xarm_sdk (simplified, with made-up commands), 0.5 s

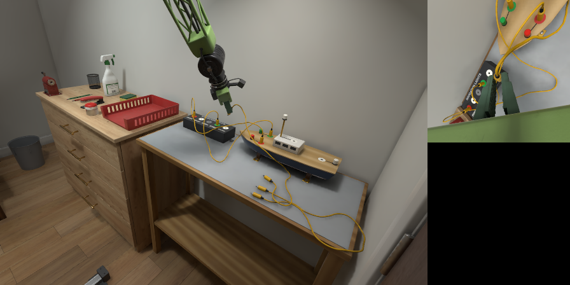R 1033 114 1023, 48 13 -87, -30 -91 -30, 12. Base. Camera 550 -621 1345, 43 77 -48, 88 -46 6
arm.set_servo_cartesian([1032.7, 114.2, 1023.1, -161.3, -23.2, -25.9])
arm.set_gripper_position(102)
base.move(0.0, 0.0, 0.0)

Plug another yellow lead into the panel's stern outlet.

arm.set_servo_cartesian([1068.1, 190.0, 967.2, -179.4, -38.8, -1.0])
arm.set_gripper_position(0)
base.move(0.1, 0.1, 0.0)
